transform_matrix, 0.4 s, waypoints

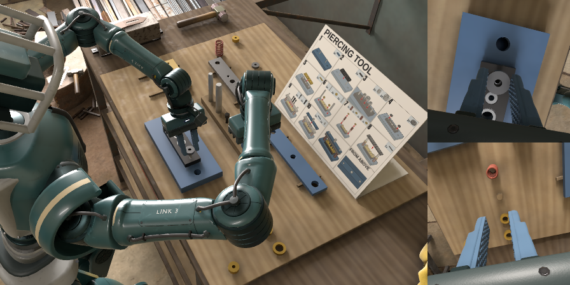R 464 -269 229, 1 -1 -100, 96 -26 1, 25. L 422 -74 96, -6 -26 -96, -97 25 -1, 26. Base. Camera -61 -720 1065, 43 48 -76, 74 -67 -1
right matrix: 0.265 0.964 0.006 0.464 0.964 -0.265 -0.006 -0.269 -0.004 0.008 -1.000 0.229; gripper: 0.025
left matrix: -0.244 -0.968 -0.059 0.422 -0.933 0.251 -0.259 -0.074 0.265 -0.008 -0.964 0.096; gripper: 0.026
base: 0.000 0.000 0.000

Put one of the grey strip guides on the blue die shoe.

left matrix: -0.244 -0.968 -0.060 0.422 -0.933 0.251 -0.258 -0.074 0.265 -0.007 -0.964 0.092; gripper: 0.000
